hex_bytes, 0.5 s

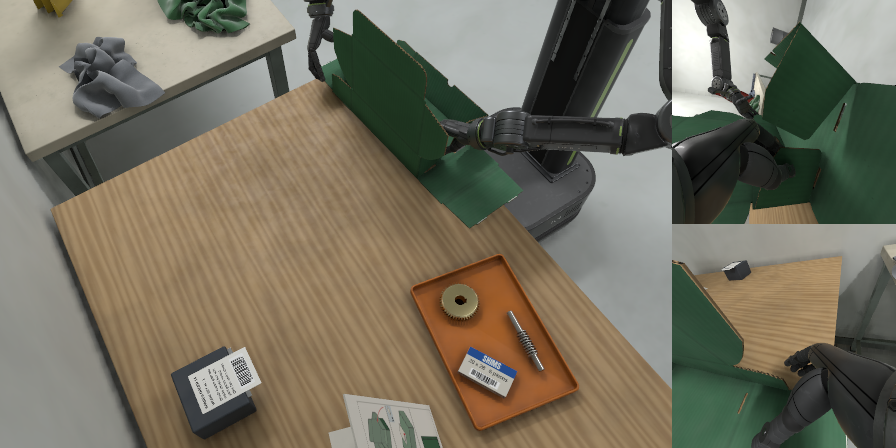R -57 1011 1023, 61 65 -45, -77 35 -54, 81, tips 12 -11 103, 18 89 104, 3 90 105, -11 90 102, -24 88 86. L 167 1042 770, -54 82 -17, 44 11 -89, 0, tips 13 -36 104, 17 -45 105, 3 -44 105, -11 -42 102, -23 -49 91. Base. Camera 1872, -5 87 49, 100 6 0

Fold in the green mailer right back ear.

7F85309A58788726930008008008008008008008008008008008008008008008008027FD7FC800800800FFF800800800800800800800800800800800800800800800800800800
